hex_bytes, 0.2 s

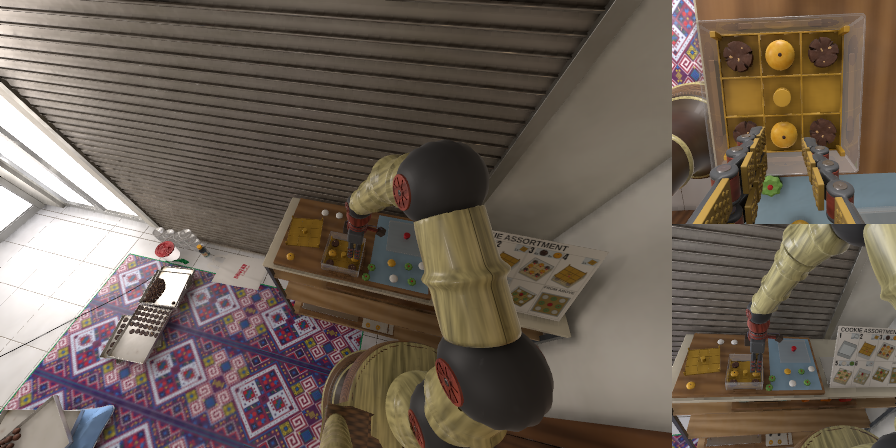R 66 843 454, 0 100 0, 24 0 97, 35. Base. Camera 945, -1 83 56, 100 1 0

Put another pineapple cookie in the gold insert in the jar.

9527AD74C8098068BBB51800800800
